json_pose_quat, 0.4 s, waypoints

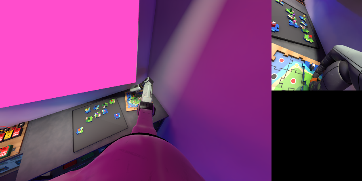R 714 129 50, 1 9 -100, 4 100 9, 2, tips 21 40 148, 22 69 151, 8 54 76, -14 52 67. Base. Head 9 50. Camera 106 12 868, 64 10 -76, 15 -99 0
{"arm": {"position": [0.714, 0.129, 0.050], "rotation": [0.002, 0.020, 0.999, 0.044], "gripper": 0.002, "thumb": [0.021, 0.040, 0.148], "index": [0.022, 0.069, 0.151], "middle": [0.008, 0.054, 0.076], "ring": [-0.014, 0.052, 0.067]}, "base": [0.000, 0.000, 0.000], "head": [0.150, 0.868]}

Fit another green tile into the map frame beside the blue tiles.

{"arm": {"position": [0.715, 0.129, 0.048], "gripper": 0.000, "thumb": [0.021, 0.052, 0.145], "index": [0.024, 0.057, 0.147]}}
